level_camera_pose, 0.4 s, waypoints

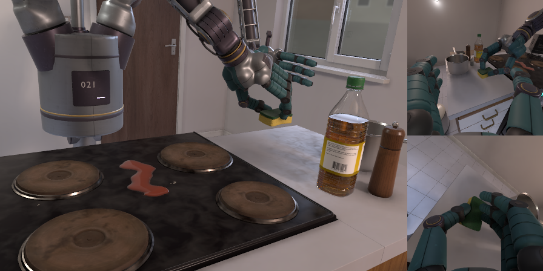R 244 261 1129, 62 69 38, 77 -42 -49, 24, tips 0 -28 231, 37 24 234, 0 24 234, -37 30 235. L 289 170 1319, 17 7 -98, -99 -3 -17, 202, tips 0 120 232, 37 -117 234, 0 -117 234, -37 -117 234. Camera 371, 2 31 95, 100 -6 0
R561565532562569538577458451024t500500500i500500500m500500500r500500500 L572543580517507402401497483202t500500500i500500500m500500500r500500500

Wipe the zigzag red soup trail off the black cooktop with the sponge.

R539565522569569524564459434026t500499500i500501500m500501500r500496499 L572543580517507402402497483202
